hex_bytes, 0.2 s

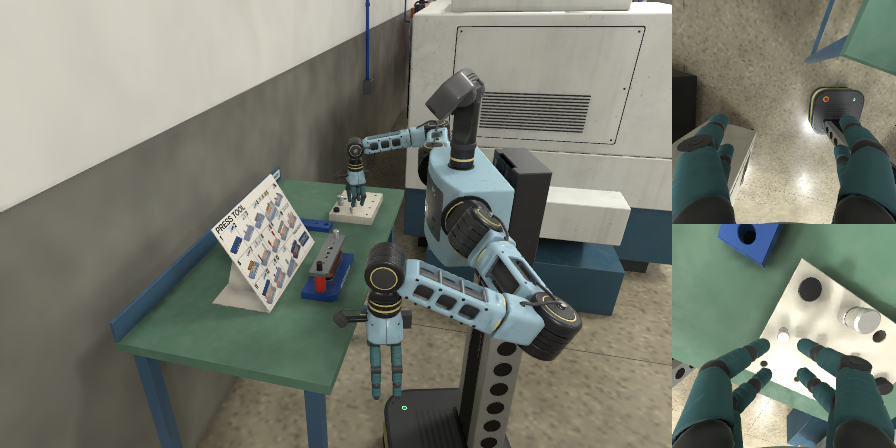R 58 793 1678, 0 100 0, -25 0 97, 27, tips 19 -22 131, 19 22 130, -19 22 131, -19 -22 131. L 72 656 658, 0 100 0, -1 0 100, 112, tips 19 66 131, 19 -66 131, -19 -66 131, -19 66 131. Base. Camera 1738, -1 47 88, 100 3 0

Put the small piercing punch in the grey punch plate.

8017FD836800800800BE780080080080080080080080080080080F809800800800800800800000800800800800800800800800800800800800800800800
